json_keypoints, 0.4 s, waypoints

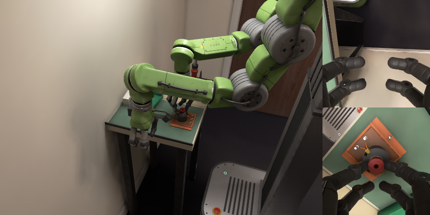R 386 66 60, 0 0 -100, 67 74 0, 20, tips 19 -18 147, 18 19 146, -18 12 144, -18 -11 144. L 435 325 100, 0 0 -100, -4 100 0, 31, tips 18 23 131, 18 -23 131, -18 -22 130, -18 23 130. Base. Camera 168 885 761, 27 -72 -64, -94 -34 0
{"right": {"points": [386.5, 65.7, 179.6, 372.7, 50.8, 59.6, 399.7, 80.8, 59.6], "thumb": [18.6, -17.8, 146.5], "index": [18.4, 18.5, 146.2], "middle": [-18.4, 11.8, 144.5], "ring": [-18.4, -11.0, 144.4]}, "left": {"points": [435.4, 325.2, 220.0, 434.6, 350.6, 100.0, 436.4, 300.1, 100.0], "thumb": [18.4, 23.0, 131.2], "index": [18.4, -23.5, 130.8], "middle": [-18.4, -22.4, 130.2], "ring": [-18.4, 22.6, 130.2]}, "base": [0.0, 0.0, 0.000]}

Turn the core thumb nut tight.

{"right": {"points": [379.8, 60.9, 180.0, 367.8, 56.4, 60.1, 390.9, 65.6, 60.0], "thumb": [18.4, -6.5, 142.3], "index": [17.4, 2.8, 140.2], "middle": [-18.4, 3.5, 141.2], "ring": [-18.4, -3.5, 141.1]}, "left": {"points": [435.3, 325.2, 220.1, 434.5, 350.6, 100.1, 436.3, 300.2, 100.0], "index": [18.4, -24.1, 130.8], "middle": [-18.4, -22.3, 130.1], "ring": [-18.4, 22.4, 130.1]}, "base": [0.1, 0.0, 0.000]}
